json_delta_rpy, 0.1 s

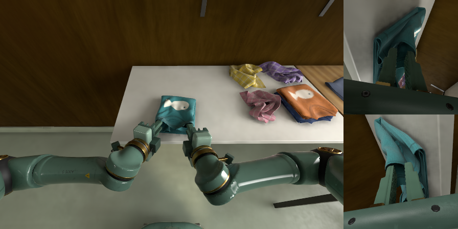R 462 -64 808, 90 17 -40, -41 4 -91, 14. L 477 49 808, 85 -35 -39, 40 -6 92, 14. Base. Head 0 52. Camera 204 0 1227, 61 0 -79, 0 -100 0

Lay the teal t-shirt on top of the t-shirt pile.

{"right": {"position": {"x": -5.1, "y": 1.1, "z": 0.7}}, "left": {"position": {"x": -5.2, "y": 0.4, "z": 1.4}}}
